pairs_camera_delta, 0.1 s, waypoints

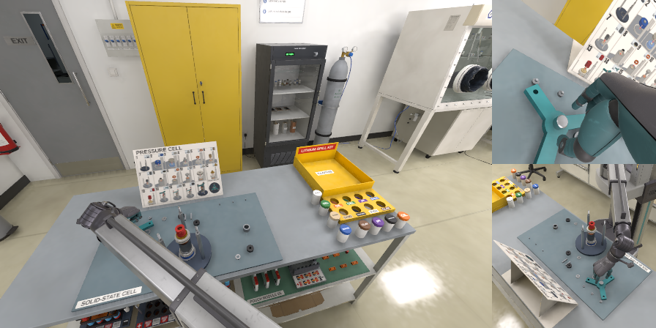R -501 269 830, 0 82 57, 3 -57 82, 26, tips 15 17 122, 15 79 123, 6 37 87, -9 31 78, -18 32 70. Base. Camera 757, 0 -82 -57

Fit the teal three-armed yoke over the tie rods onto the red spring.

position x=+0 y=+2 z=+1 rotation rx=+0.0 ry=-0.2 rz=-0.3 grip=+1 thumb thumb_x=+1 thumb_y=+2 thumb_z=+0 index index_x=+0 index_y=+0 index_z=+0 middle middle_x=+1 middle_y=+0 middle_z=-1 ring ring_x=+0 ring_y=+0 ring_z=+0 little little_x=+0 little_y=-1 little_z=-1 | base forward=+0 left=+0 turn_left=+0.0
